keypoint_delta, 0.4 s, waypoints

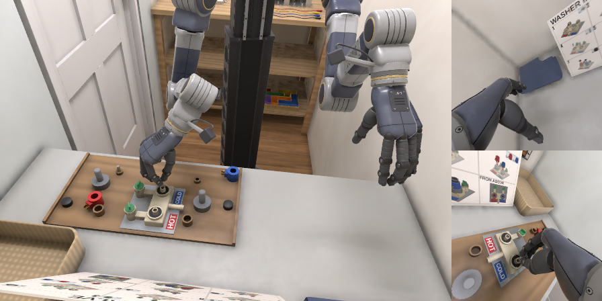R -139 573 529, -1 100 0, -87 -1 -49, 0, tips 14 40 124, 24 53 126, 6 54 125, -10 42 59, -22 41 53. L 298 401 439, -1 100 -2, -14 1 99, 96, tips 15 12 123, 21 -106 124, 4 -106 125, -13 -107 122, -28 -104 102. Base. Camera 657, 3 67 74, 100 -4 0

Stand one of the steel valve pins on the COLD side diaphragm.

R525506505461500494461494494t501505498i499497499m500497499r500500500l500500500 B500500500
